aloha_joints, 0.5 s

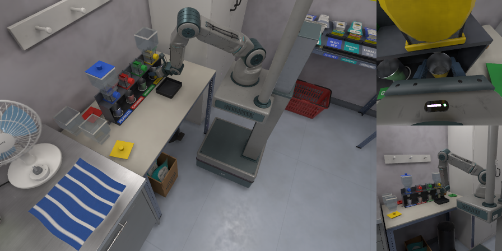R joints -39 56 -25 122 20 -46 20, 631 95 51, 86 -11 -50, -12 -99 0, 54. Torso joints 550. Base. Camera -49 995 940, 26 -54 -80, -90 -43 0
[-0.687, 0.970, -0.436, 2.130, 0.353, -0.810, 0.351, 0.49, 0.550, 0.000, 0.000, 0.000]

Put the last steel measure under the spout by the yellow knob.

[-0.666, 1.002, -0.434, 2.067, 0.349, -0.783, 0.347, 0.41, 0.550, 0.000, 0.000, 0.000]
